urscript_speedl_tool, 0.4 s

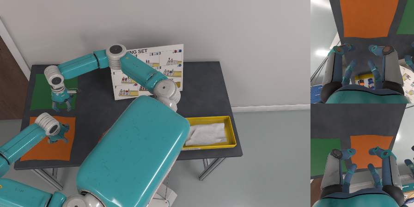R -363 1173 617, 1 99 -17, -66 -12 -74, 45, tips 0 -29 123, 29 0 123, 0 29 123, -29 0 123. L -353 1173 460, -1 99 17, -74 -12 66, 45, tips 0 29 123, 29 0 123, 0 -29 123, -30 0 123. Base. Camera 2167, 7 87 48, 100 -8 0

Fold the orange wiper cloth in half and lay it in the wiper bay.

speedl(in_tool([0.000, -0.001, -0.002, 0.00, 0.00, 0.00]), a=5) # right
rq_move(165) # right
set_thumb([0.000, 0.000, 0.000]) # right
set_index([0.000, 0.000, 0.000]) # right
set_middle([0.000, 0.000, 0.000]) # right
set_ring([0.000, 0.000, 0.000]) # right
speedl(in_tool([0.000, 0.000, 0.000, 0.00, 0.00, 0.00]), a=5) # left
rq_move(165) # left
set_thumb([0.000, 0.000, 0.000]) # left
set_index([0.000, 0.000, 0.000]) # left
set_middle([0.000, 0.000, 0.000]) # left
set_ring([0.000, 0.000, 0.000]) # left
set_base([-0.006, 0.008, -0.133])
